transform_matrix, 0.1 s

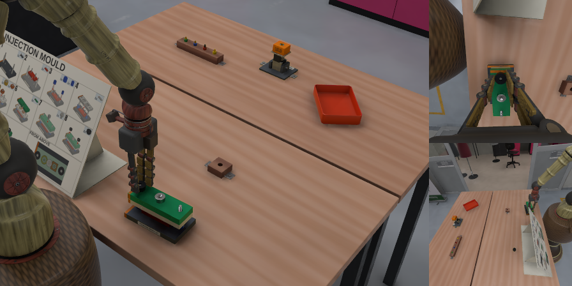R 352 -4 103, 0 -1 -100, 94 34 0, 28. Base. Camera -245 -981 1100, 52 60 -61, 78 -62 5
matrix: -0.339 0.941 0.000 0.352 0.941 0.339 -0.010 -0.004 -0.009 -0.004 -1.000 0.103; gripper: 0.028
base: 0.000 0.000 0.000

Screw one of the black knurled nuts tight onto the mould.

matrix: 0.203 0.979 0.002 0.352 0.979 -0.203 0.000 -0.003 0.000 0.002 -1.000 0.102; gripper: 0.025
